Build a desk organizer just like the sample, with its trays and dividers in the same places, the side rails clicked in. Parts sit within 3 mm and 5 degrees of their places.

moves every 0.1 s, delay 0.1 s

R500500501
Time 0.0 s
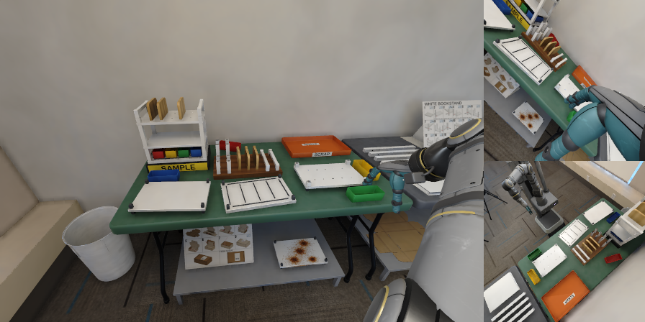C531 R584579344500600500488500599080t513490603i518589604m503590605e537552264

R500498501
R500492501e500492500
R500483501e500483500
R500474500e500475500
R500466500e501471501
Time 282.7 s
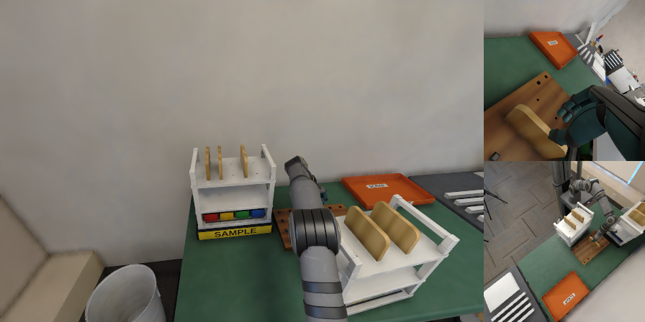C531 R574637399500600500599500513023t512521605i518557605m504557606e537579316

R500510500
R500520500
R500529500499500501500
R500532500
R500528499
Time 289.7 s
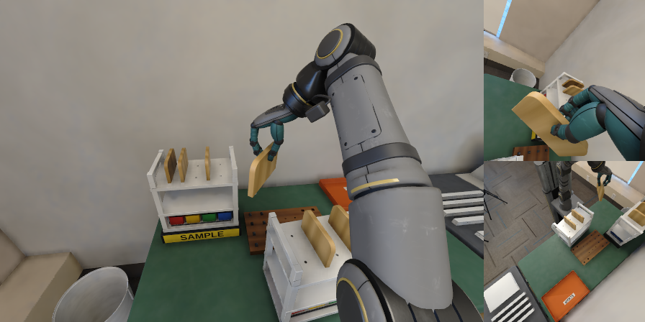C532 R514554343500600500413500550008t512528605i518549605m503549605e536556272

B500472500
hold
hold
hold
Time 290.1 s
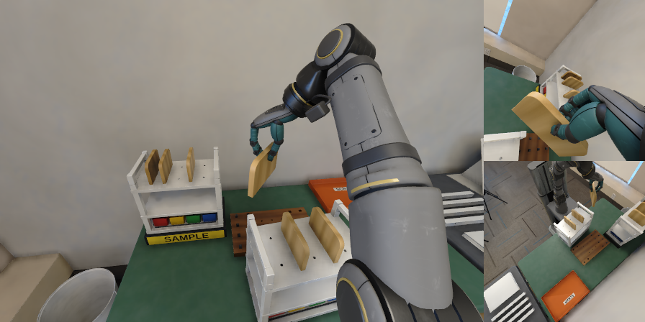C531 R513549341500600500412500548008t512528605i518549605m503549605e536551270

hold
hold
hold
hold
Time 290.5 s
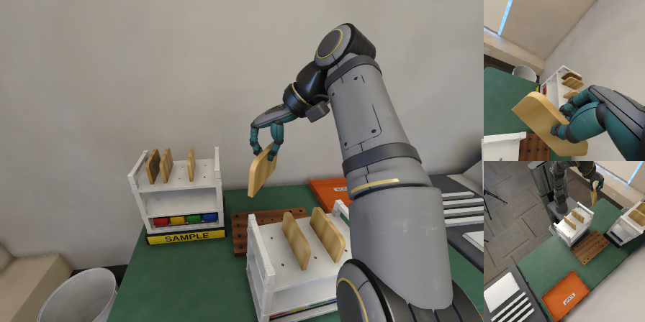C531 R513549341500600500412500548008t512528605i518549605m503549605e536551270

R505514495500493500500t501509498
R509529490500486499500
R514546484500477498500
R516556481500472498500
R517563481501468498500
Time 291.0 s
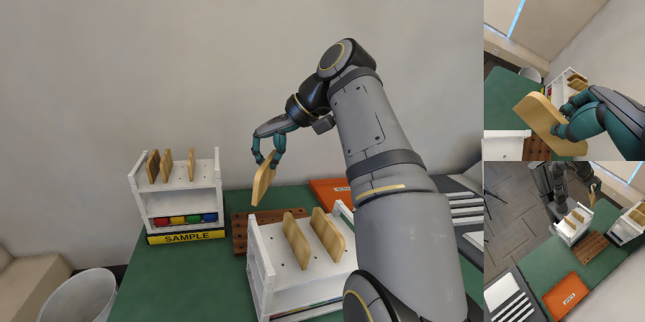C531 R514555338501600500408501539008t513528605i518549605m503549605e536551265

R518567482500467497500
R517569485500466497500
R515568487500467497500
R513563491500470498500
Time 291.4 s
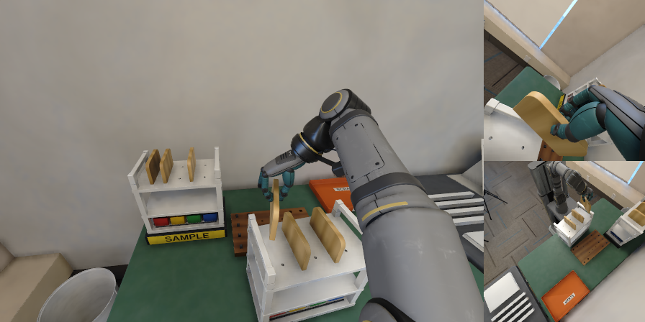C531 R519574333503600502400503508008t513528605i518549605m503549605e537551260

R510553495499474498500
R507537498499482499500
hold
hold
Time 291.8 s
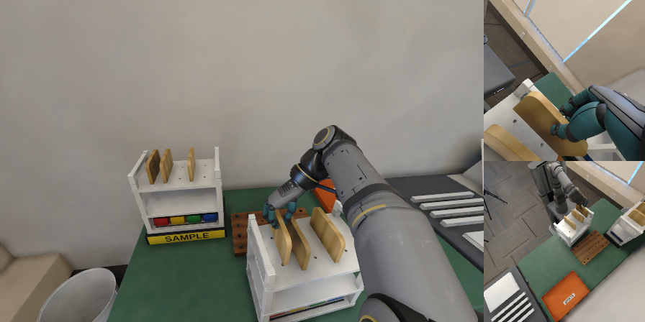C531 R523592331505600502402505480008t513528605i518549605m503549605e537550261

hold
R500500500
hold
R500500500
R500502500500500499500
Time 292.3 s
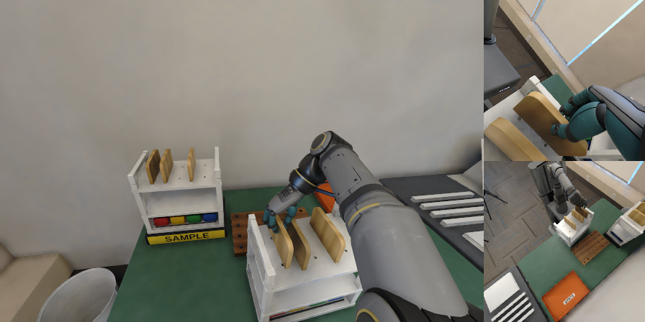C531 R523594331505600502403505476008t513528605i518549605m503549605e537550262

R501504500500501498500
R501506500
R501507500
R500508500
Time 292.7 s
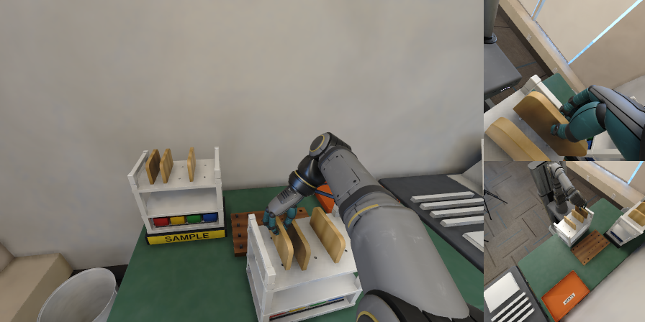C531 R523595330506600502403506476008t513528605i518549605m503549605e537550261

R500508500
R500508500
R500508500
R501508500
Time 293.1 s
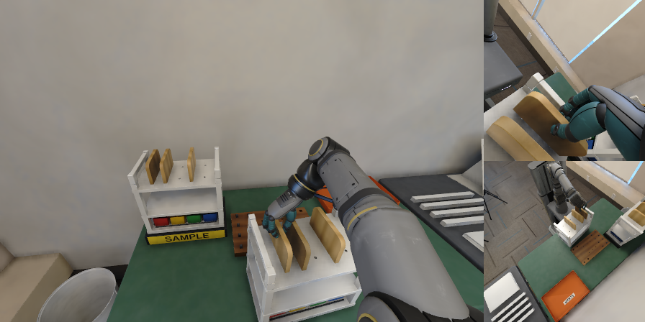C531 R523598330506600502403507477008t513528605i518549605m503549605e537550261

R501507500
hold
hold
R500501501
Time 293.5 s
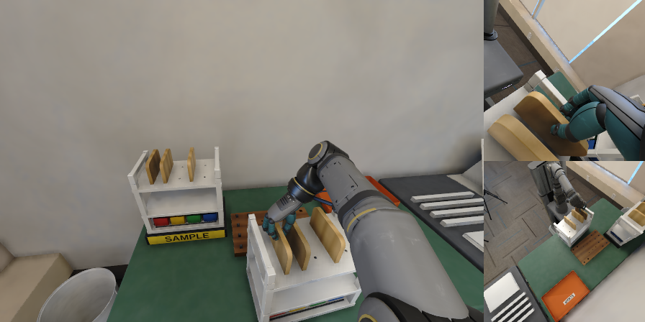C531 R523599330506600502403507477008t513528605i518549605m503549605e537551261

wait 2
Rt500505499i499498500m500498500
Rt499500500i500500501m500500501
Rt500499500i500501500m500501500
Rt500498499i500502499m500502499
Ri500502499m500503499
Rt500497500i500503500m500503500
Rt500494500i500507500m500506500
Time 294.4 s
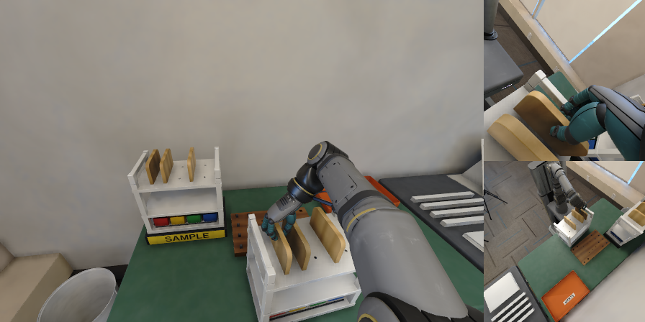C531 R523600330506600502403507477012t513526605i518551605m503551605e537551261

Rt500495500i500505500
Rt500497500
hold
R501495501t500501500
R501487500
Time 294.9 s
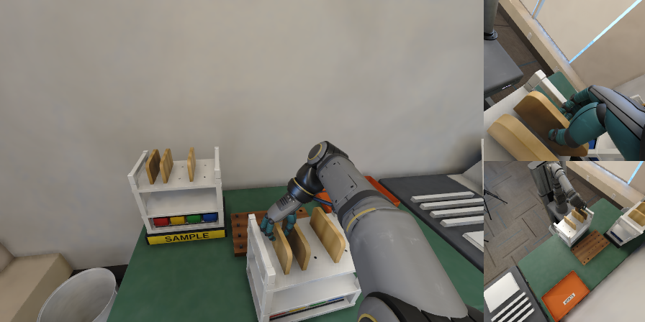C531 R523600330506600502403507477023t512521605i518556605m503556605e537550261

R501476498
R501465495
R502458489
R502453483
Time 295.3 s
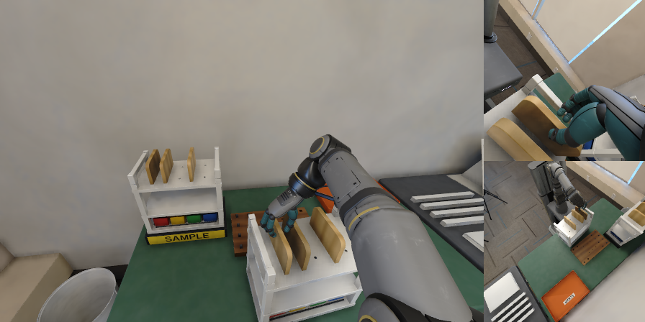C531 R523594330506600502403507477022t513522605i518556605m503557605e537550260

R503454479
R503459478
R503469482
R502481489
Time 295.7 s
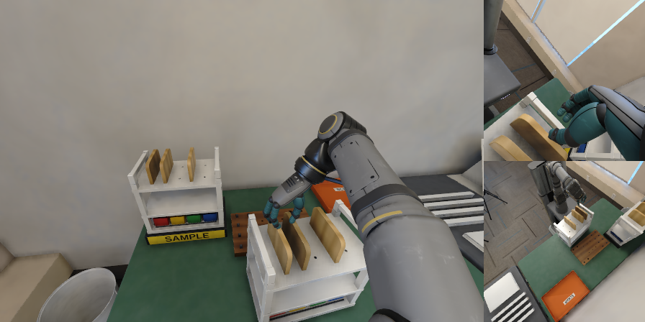C531 R524581324506600503403507477022t513522605i518556605m503557605e537551257

R501490495
hold
hold
hold
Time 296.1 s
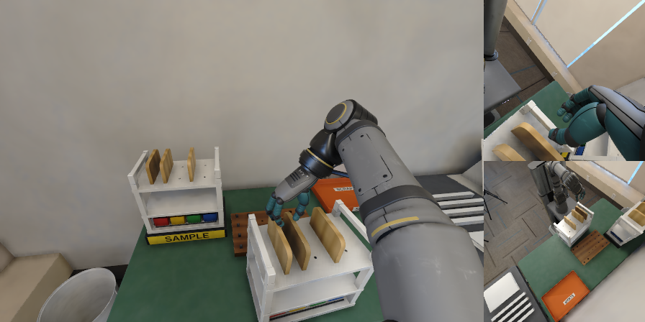C531 R524576321506600502403507477022t513522605i518556605m503557605e537551256

hold
hold
R501500501
hold
R501500502
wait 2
R501500501
hold
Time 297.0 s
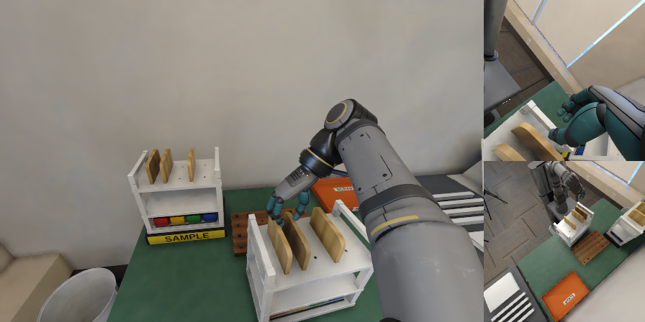C531 R524576322506600502403507477022t513522605i518556605m503557605e537551256

hold
hold
hold
hold
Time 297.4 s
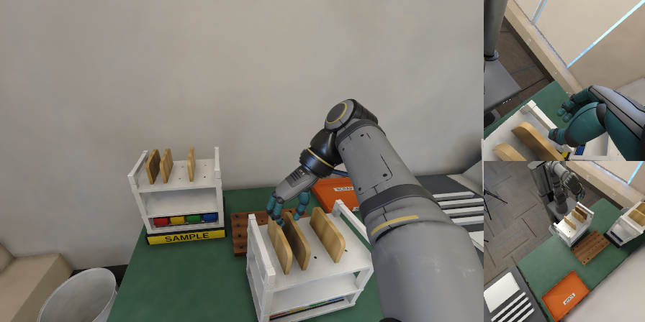C531 R524576322506600502403507477022t513522605i518556605m503557605e537551256

hold
hold
hold
hold
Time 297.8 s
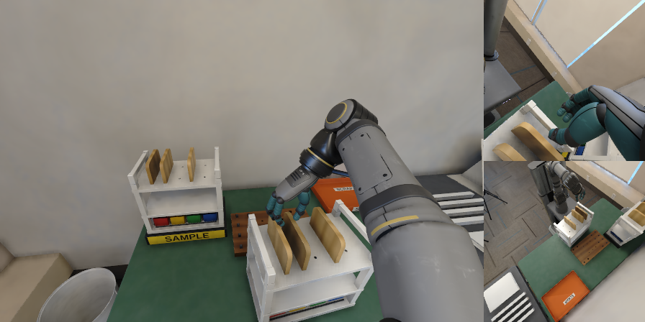C531 R524576322506600502403507477022t513522605i518556605m503557605e537551256

done
